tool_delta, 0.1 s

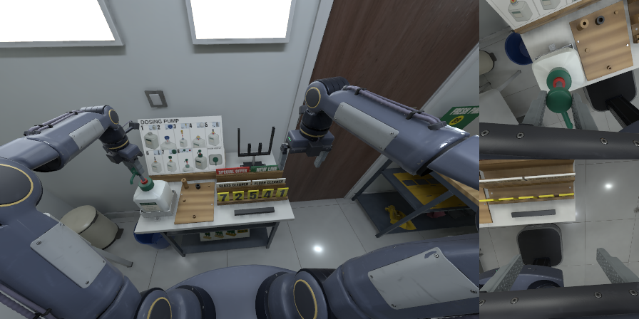R 191 372 348, 0 100 0, 99 0 11, 110. L -401 466 410, 1 100 0, 94 0 -35, 36. Base. Camera 1552, 0 71 70, 100 0 0

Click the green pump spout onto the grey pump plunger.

R500500500 L500500503501500500490
